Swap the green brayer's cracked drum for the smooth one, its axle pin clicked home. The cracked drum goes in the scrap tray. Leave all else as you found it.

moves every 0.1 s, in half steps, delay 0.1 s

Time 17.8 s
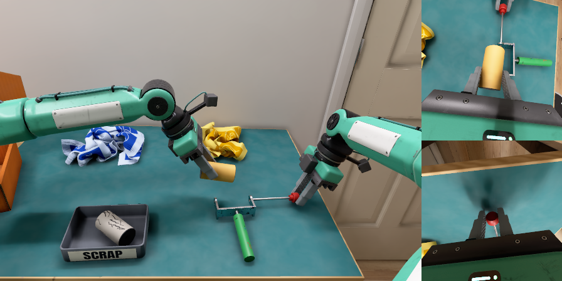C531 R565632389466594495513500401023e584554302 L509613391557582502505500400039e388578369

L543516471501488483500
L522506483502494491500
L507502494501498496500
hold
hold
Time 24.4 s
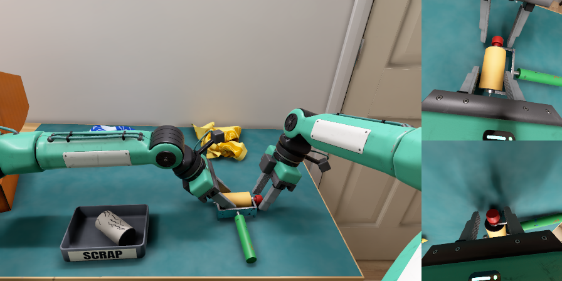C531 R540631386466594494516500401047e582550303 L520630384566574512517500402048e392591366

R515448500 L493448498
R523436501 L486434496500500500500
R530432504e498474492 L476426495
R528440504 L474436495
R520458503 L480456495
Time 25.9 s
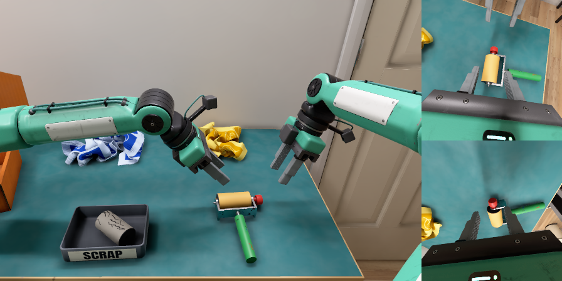C531 R549612387466594494516500401047e583543300 L515609384566575512518501402048e387581368

done
